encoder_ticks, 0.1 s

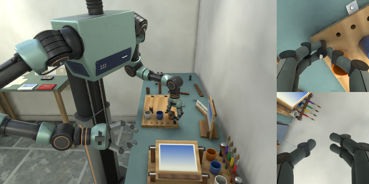R joints -55 62 135 -156 -12 159, 344 -182 310, 70 69 -19, -23 47 85, 26, tips 0 -22 146, 12 21 147, -12 21 147. L joints -26 17 118 15 -89 5, 282 295 67, 3 0 -100, -100 5 -3, 7, tips 0 13 145, 12 -11 147, -12 -11 147. Torso joints 865. Base. Camera 678 -563 767, -54 69 -48, 81 58 -6
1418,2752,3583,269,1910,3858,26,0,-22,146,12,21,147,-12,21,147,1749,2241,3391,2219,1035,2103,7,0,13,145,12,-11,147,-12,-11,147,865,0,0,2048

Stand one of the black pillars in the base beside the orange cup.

1418,2752,3583,269,1910,3859,26,0,-22,146,12,21,147,-12,21,147,1747,2242,3392,2218,1037,2103,0,0,2,140,12,-2,143,-12,-1,143,865,0,0,2048
